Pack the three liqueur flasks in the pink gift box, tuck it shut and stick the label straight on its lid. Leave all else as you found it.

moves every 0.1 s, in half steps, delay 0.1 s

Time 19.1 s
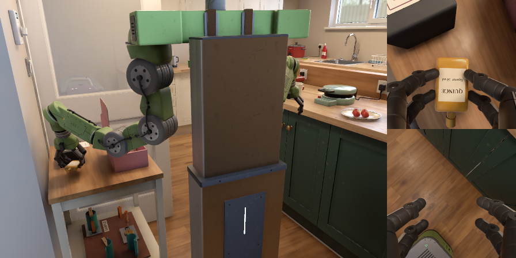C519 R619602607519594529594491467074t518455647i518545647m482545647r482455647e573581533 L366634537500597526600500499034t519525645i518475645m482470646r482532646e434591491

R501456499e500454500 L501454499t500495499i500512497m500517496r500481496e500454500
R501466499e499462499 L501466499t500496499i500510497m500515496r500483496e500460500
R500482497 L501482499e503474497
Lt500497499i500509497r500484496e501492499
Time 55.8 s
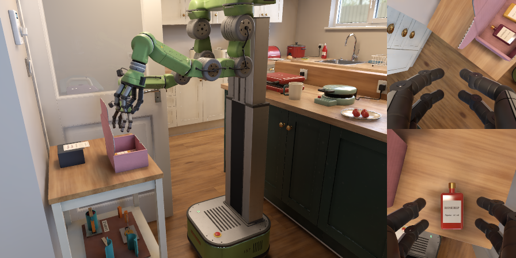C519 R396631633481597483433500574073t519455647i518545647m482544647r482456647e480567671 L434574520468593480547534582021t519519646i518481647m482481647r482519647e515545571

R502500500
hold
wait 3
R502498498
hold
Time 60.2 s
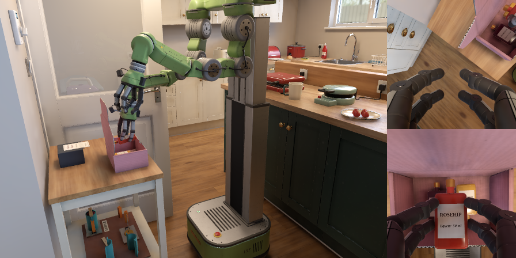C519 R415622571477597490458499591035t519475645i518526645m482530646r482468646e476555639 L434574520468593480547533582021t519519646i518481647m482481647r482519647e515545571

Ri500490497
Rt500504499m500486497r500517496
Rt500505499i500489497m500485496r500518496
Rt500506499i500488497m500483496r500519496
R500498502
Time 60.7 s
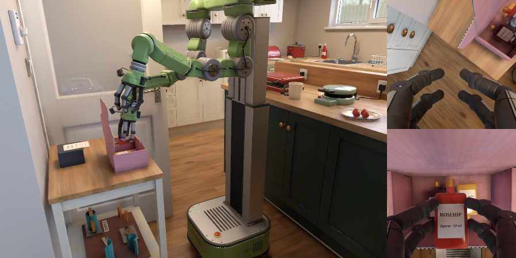C519 R416623571477597489458500591035t519475645i518526645m482530646r482468646e476555640 L434574520468593480547534582021t519519646i518481647m482481647r482519647e515545571

Rm500484496
R499498504t499505498i500490497m500485496r500518496
Rt499504498m500487497r500517496
Rt500504499i500491498r500516497
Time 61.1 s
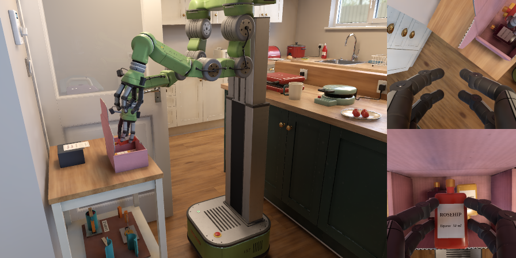C519 R415623571477597489458500591035t519475645i518526645m482530646r482468646e476555640 L434574520468593480547533582021t519519646i518481647m482481647r482519647e515545571

Ri500492498m500488497
Rt500505499i500490497m500485497r500518496
R502504502
R502514502m500486497
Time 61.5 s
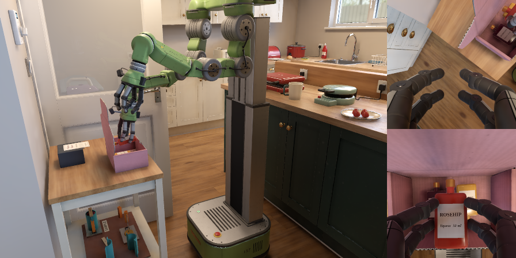C519 R415623571477597489458500591035t518475645i518526645m482530646r482467647e476555640 L434574520468593480547533582021t519519646i518481647m482481647r482519647e515545571

R500530502t500504499i500491498m500487497r500517497
R500546502r500516497
R500552502t500503499i500492498
R500550502m500488497r500515496
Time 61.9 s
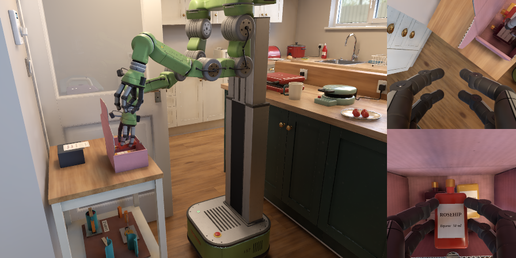C519 R415631571477597489458500591035t518475645i518526645m482530646r482467647e475557638 L434574520468593480547534582021t519519646i518481647m482481647r482519647e515545571

R500540502t500502500i500496499m500494499r500508499
R502532502t500501500i500501500m500499500r500501500
R503524503t500499500m500501500r500499500
R503516503t500498500i500502500m500501500r500498500
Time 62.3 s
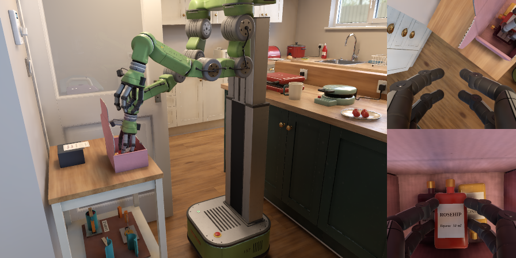C519 R415639571477597490458500591035t518475645i518526645m482531647r482466647e474558637 L434574520468593480547533582021t519519646i518481647m482481647r482519647e515545571

R501508504t500496500i500503500m500502500r500498500
Ri500504501m500503500r500497500
R501506504t500487501i500513501m500508500r500493500
Rt500484502i500514502m500506500
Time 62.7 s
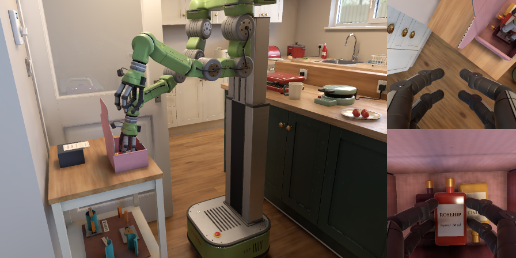C519 R415640571476597489458500591039t519474645i518529645m482534647r482464647e474558637 L434574520468593480547534582021t519519646i518481647m482481647r482519647e515545571

Rt500482502i500509501r500496500
Rt500485501i500503500r500500499e497498497 Le495510497
Rt500488501
Rt500494501m500499500r500501500
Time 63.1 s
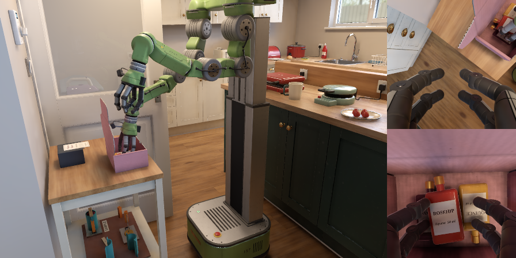C519 R414640571477596488458501591064t519459646i518539647m482539647r482457647e474558637 L434574520468593480547534582021t519519646i518481647m482481647r482519647e514546570

Rt500505500i500493499m500493499r500508499
Rt500514499i500485498m500484497r500517498
Rt500520497i500476495m500476494r500526495
Rt500514498i500484497m500484497r500518497
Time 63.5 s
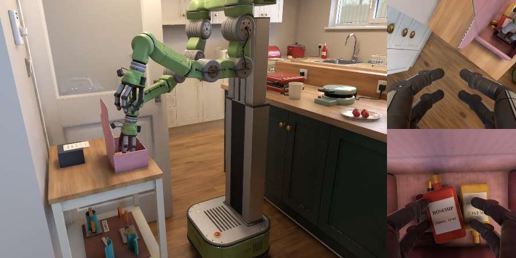C519 R415640570477596488458501591049t519465646i518530645m482531645r482465646e474558637 L434574520468593480547534582021t519519646i518481647m482481647r482519647e514546570

Rt500505500i500497500m500492499r500507500
Rt499501500i500507502m500495500r500501500
Rt499499500i500510502m500498500r500499500
Rt499497500i500510502m500499500r500498500
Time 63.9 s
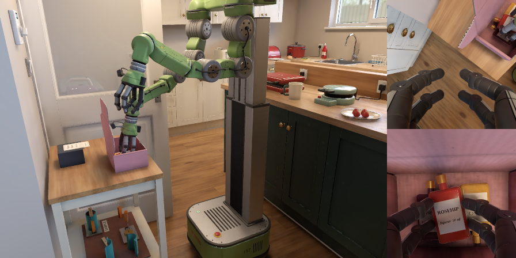C519 R415640570477597488458501591041t519467646i518525645m482532646r482466646e474558637 L434574520468593480547534582021t519519646i518481647m482481647r482519647e514546570

Rt500497500i500508501m500501500r500497500
Rt500496501i500506501m500502500r500497500
Rt500502501i500499500m500498500r500502500
R503502505t500497501i500503500m500504500r500501500
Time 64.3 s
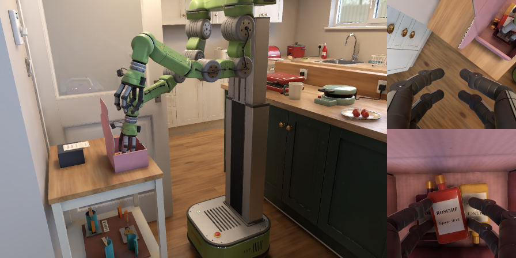C519 R414640571477597488458501591052t519465645i518534646m482533646r482463646e474558637 L434574520468593480547534582021t519519646i518481647m482481647r482519647e514546570

R503500505r500501500
R503496505t500495500i500505500m500505500r500498500
R503492503t500494501i500506501m500506501r500495501
R502490502t500493501i500507501m500507501r500494501
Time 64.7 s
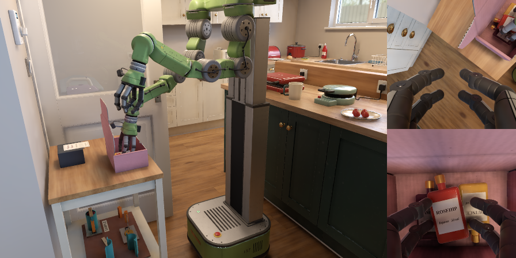C519 R415640571477597489458500591057t519463646i518537646m482536646r482463646e474558638 L434574520468593480547533582021t519519646i518481647m482481647r482519647e514546570

R502486502r500495500
R502480502i500503500
R503470503
R505460505
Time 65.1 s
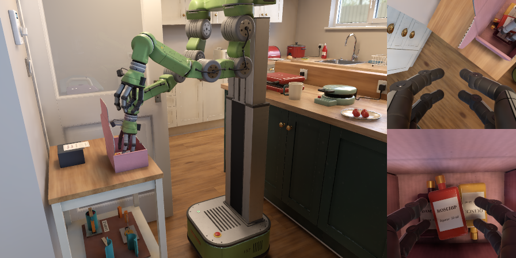C519 R415637571477597489458500591068t519458647i518542647m482542647r482458646e475558638 L434574520468593480547533582021t519519646i518481647m482481647r482519647e514546570

R506448510498496500500t500503500i500497500m500497500r500503500
R512430521498488502500t500508500i500492500m500492500r500509501 L499500504502504502500
R515414534496478501500t500512500i500488500m500488500r500512501 L495504503505510505500
R511408552491462502500t500512500i500488500m500488500r500512500 L489508502508520510500
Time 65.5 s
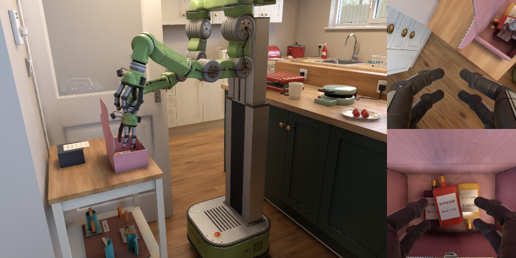C519 R416624573477596486452501588060t519462647i518538647m482538647r482462647e479557645 L433574520467593482548533581021t519519646i518481647m482481647r482519647e514546570

R503410566489448504500t500512500i500488500m500488500r500512500 L481512502511528513500
R492418572489440504500t500513500i500487500m500487500r500513500 L477516501514532511500
R482428572489438504500t500503499i500495499m500496499r500505499 L476514499516532510500
R470436569487438503500t500509497i500487496m500487496r500513496 L476516497519534506500
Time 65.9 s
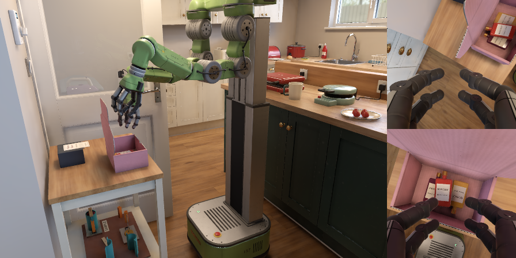C519 R416606586482594470424506564030t519478647i518524647m482524647r482476647e483557659 L429577521458591497561530573021t519519646i518481647m482481647r482519647e513546564

R461442563487438503500t500503500i500496500m500496500r500504500 L476516499519534504500
R452442557487438503500t500507499i500492498m500492498r500508498 L478516499518532500500
R443444553487438503500t500498502i500502502m500502502r500498502e431472507 L480516499521530497500
R432448548487438503500t500499501m500501501e412462500 L478512499522530493500
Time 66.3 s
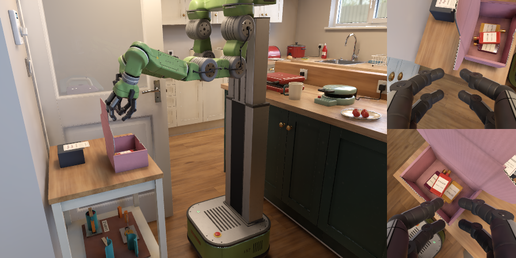C519 R408594598496590456403507524017t519483646i518517645m482517645r482484645e474553663 L424581520459589521577521560021t519519646i518481647m482481647r482519647e506540555

R423454540489438504500i500503501e399450495 L478512499523528491500
R418466528489442504500 L480512499523526489500
R416480518489446504500 L481516502523522489500
R423494507489454504500 L484516507516516491500
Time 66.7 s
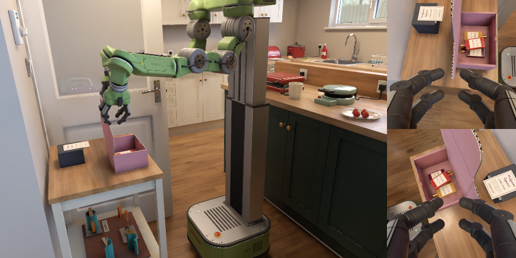C519 R392586605515586451402505480022t519481647i518519646m482519647r482481647e452542662 L419584521472586543589506545022t519519646i518481647m482481647r482519647e493527543

R433506497490460506500 L489522514511510496500
R454514494493472505500 L496520516507506497500
R479514493495486503500 L501508513
R497512495499496504500
